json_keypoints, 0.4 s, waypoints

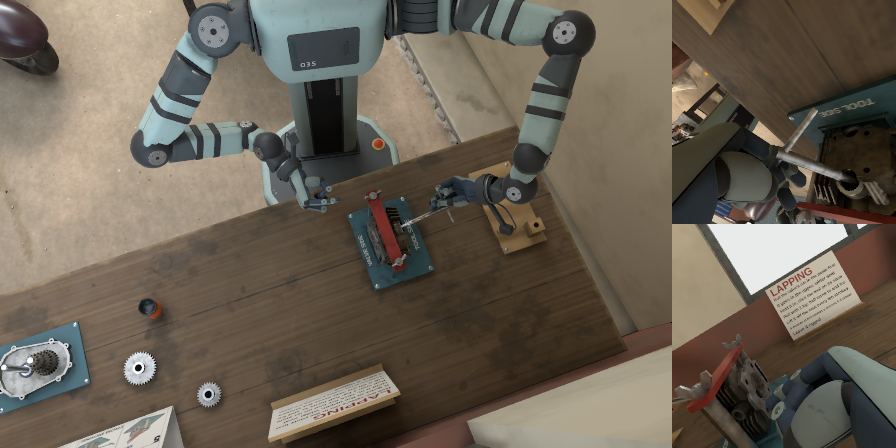R 377 -15 101, 28 95 -17, 96 -29 -1, 0, tips 17 37 67, 15 40 104, 5 37 62, -8 34 55. L 435 193 138, 19 -94 -27, 71 -6 70, 0, tips 12 -52 97, 18 -35 102, 4 -24 94, -9 -37 47. Base. Camera 834 -45 1335, -31 2 -95, 13 99 -2
{"right": {"points": [343.9, -128.4, 121.0, 367.8, -12.1, 100.9, 387.0, -17.8, 100.6], "thumb": [17.4, 37.2, 67.3], "index": [14.7, 40.1, 104.2], "middle": [5.1, 36.8, 62.1], "ring": [-8.1, 34.1, 55.3]}, "left": {"points": [411.8, 306.1, 170.7, 441.6, 192.4, 145.0, 427.5, 193.6, 131.0], "thumb": [12.4, -52.4, 96.9], "index": [18.2, -35.1, 102.5], "middle": [3.5, -23.9, 94.2], "ring": [-8.6, -36.9, 46.5]}, "base": [0.0, 0.0, 0.000]}

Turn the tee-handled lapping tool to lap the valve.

{"right": {"points": [344.0, -127.5, 121.2, 368.0, -11.2, 101.0, 387.1, -16.9, 100.7], "thumb": [17.8, 37.0, 67.5], "index": [14.9, 39.5, 104.0], "middle": [5.2, 36.8, 62.0], "ring": [-8.1, 34.1, 55.2]}, "left": {"points": [404.1, 315.6, 152.1, 424.9, 199.6, 127.4, 428.0, 205.9, 108.7], "thumb": [18.4, -71.2, 82.0], "index": [14.1, -21.2, 94.0], "middle": [3.3, -23.4, 93.8], "ring": [-8.5, -36.3, 46.7]}, "base": [-0.1, -0.1, 0.000]}
